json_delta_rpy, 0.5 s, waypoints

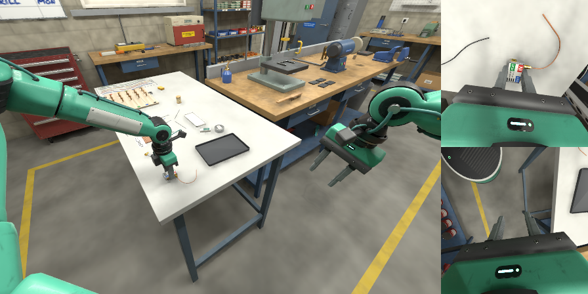R 515 -155 213, -1 26 -97, 59 78 21, 45. L 573 343 20, 0 -1 -100, -61 -80 1, 29. Camera 139 21 563, 75 19 -63, 25 -97 0

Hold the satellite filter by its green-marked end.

{"right": {"position": {"x": 10.3, "y": 93.2, "z": -18.6}, "rotation": {"roll": 4.8, "pitch": 4.4, "yaw": -10.6}}, "left": {"position": {"x": -4.2, "y": -6.8, "z": 7.2}, "rotation": {"roll": 0.1, "pitch": -0.3, "yaw": -29.6}, "grip": 0.00}}
